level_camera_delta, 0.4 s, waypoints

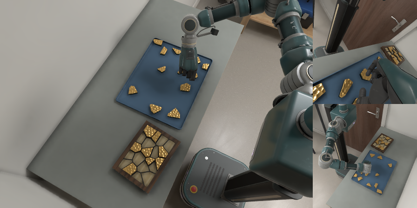R 152 850 545, 0 100 -1, 4 -1 -100, 20, tips 17 23 107, 17 71 107, 6 44 75, -10 40 66, -21 39 59. Base. Camera 1759, 0 91 42, 100 0 0

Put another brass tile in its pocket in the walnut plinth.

R537517583500456499501t500500500i500500500m500500500r500500500l500501499 B500500500
